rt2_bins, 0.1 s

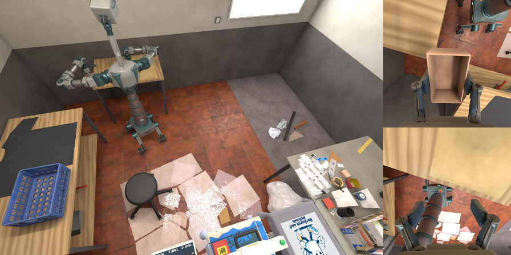R 350 -161 705, 0 3 -100, 2 -100 -3, 96. L 411 285 717, 1 1 -100, -100 9 0, 64. Base. Camera -1448 282 2041, 42 -35 -84, -58 -81 5

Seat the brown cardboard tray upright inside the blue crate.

0 128 128 128 128 128 128 1 124 131 129 128 128 128 94 128 128 128
